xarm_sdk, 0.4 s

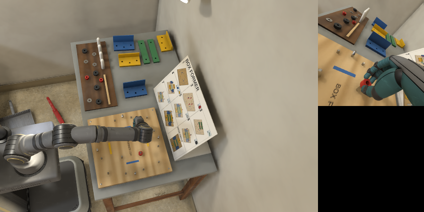R 563 36 66, -16 5 -99, 31 95 0, 12, tips 12 27 104, 21 51 105, 5 52 105. Base. Camera 406 -526 1375, 20 44 -88, 96 -26 9
arm.set_servo_cartesian([563.3, 36.1, 66.4, 179.8, -9.4, 162.2])
arm.set_gripper_position(125)
arm.move_thumb(11.9, 27.5, 103.7)
arm.move_index(20.5, 51.4, 104.5)
arm.move_middle(4.9, 52.3, 104.9)
base.move(0.0, 0.0, 0.0)

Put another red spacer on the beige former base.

arm.set_servo_cartesian([561.3, 35.1, 59.9, 178.0, -6.3, 162.5])
arm.set_gripper_position(0)
arm.move_thumb(13.9, 37.5, 100.7)
arm.move_index(19.3, 46.3, 102.9)
arm.move_middle(4.9, 46.3, 101.9)
base.move(0.1, -0.2, 0.0)
